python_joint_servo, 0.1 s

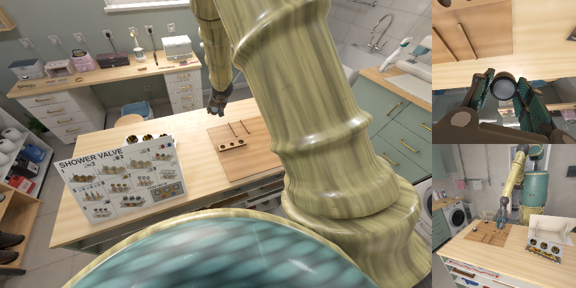R joints 137 -14 -8 113 -58 14 89, 800 -207 1063, 52 -1 -85, 31 93 18, 47. Torso joints 771. Base. Head -16 50. Camera 124 -21 1615, 62 -17 -77, -27 -96 0
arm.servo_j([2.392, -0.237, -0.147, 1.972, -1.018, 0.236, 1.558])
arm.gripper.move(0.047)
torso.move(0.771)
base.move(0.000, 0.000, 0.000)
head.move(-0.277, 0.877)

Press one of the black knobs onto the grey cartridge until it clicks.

arm.servo_j([2.395, -0.098, 0.088, 1.908, -1.093, -0.054, 1.603])
arm.gripper.move(0.038)
